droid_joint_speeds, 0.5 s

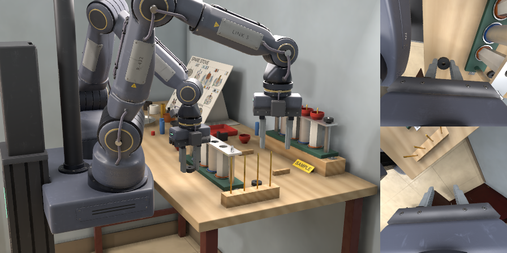R joints 22 8 4 98 -21 69 -73, 391 -392 206, 0 0 -100, 88 -48 0, 49. L joints -84 56 -38 105 28 47 126, 281 -125 72, 0 0 -100, 100 5 0, 30. Torso joints 505. Base. Camera -245 -1334 549, 39 89 -26, 92 -40 0

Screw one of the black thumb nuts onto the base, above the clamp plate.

[0.00, 0.00, 0.00, 0.00, 0.00, 0.00, 0.00, 0.56, 0.05, -0.34, -0.39, 0.18, -0.17, 0.17, -0.04, 1.00, 0.001, 0.000, 0.000, 0.000]
